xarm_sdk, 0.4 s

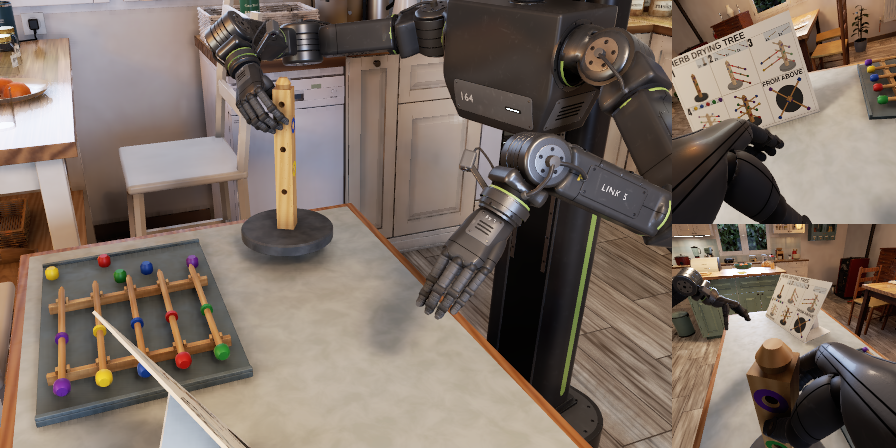R 501 -151 273, -46 49 -74, 73 68 -1, 26, tips 10 20 105, 19 58 105, 4 59 106, -11 60 102, -24 53 92. L 543 302 162, 12 -32 -94, -94 -35 0, 81, tips 13 10 103, 18 -89 104, 3 -89 105, -11 -90 102, -24 -88 86. Base. Camera 1090 822 611, -53 -73 -44, -81 59 0
right.set_servo_cartesian([501.0, -151.4, 273.3, -179.4, -41.9, 132.5])
right.set_gripper_position(275)
right.move_thumb(10.4, 20.1, 104.6)
right.move_index(18.6, 58.2, 105.5)
right.move_middle(3.6, 59.4, 105.7)
right.move_ring(-11.1, 60.2, 102.4)
right.move_little(-23.6, 53.3, 92.1)
left.set_servo_cartesian([542.5, 301.8, 161.6, 179.9, -20.0, -69.7])
left.set_gripper_position(850)
left.move_thumb(12.7, 10.3, 103.3)
left.move_index(17.7, -89.0, 104.3)
left.move_middle(3.3, -89.5, 105.3)
left.move_ring(-10.5, -90.1, 102.1)
left.move_little(-23.6, -87.9, 85.7)
base.move(0.0, 0.0, 0.0)

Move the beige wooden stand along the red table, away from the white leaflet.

right.set_servo_cartesian([524.4, -76.7, 275.5, -180.0, -42.1, 122.9])
right.set_gripper_position(117)
right.move_thumb(16.5, 55.1, 88.6)
right.move_index(17.3, 38.1, 98.3)
right.move_middle(4.1, 47.6, 101.4)
right.move_ring(-10.1, 55.1, 101.4)
left.set_servo_cartesian([541.3, 302.3, 162.0, 180.0, -20.1, -69.7])
